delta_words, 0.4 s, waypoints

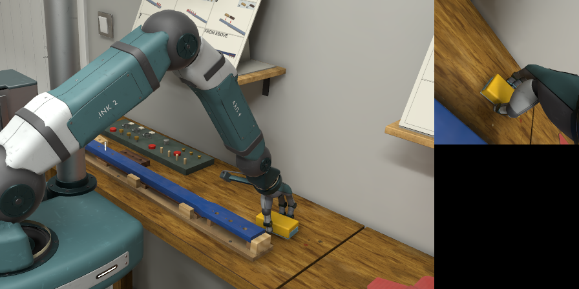R 180 661 1075, 9 99 -7, 64 0 77, 42, tips 17 18 124, 22 75 125, 4 76 125. Base. Camera 1547, 2 39 92, 100 -5 0

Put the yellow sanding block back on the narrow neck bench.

R right 1 up 6 near 4 tipaway 0 open 1t500498500i500502500m500502500 B500500500
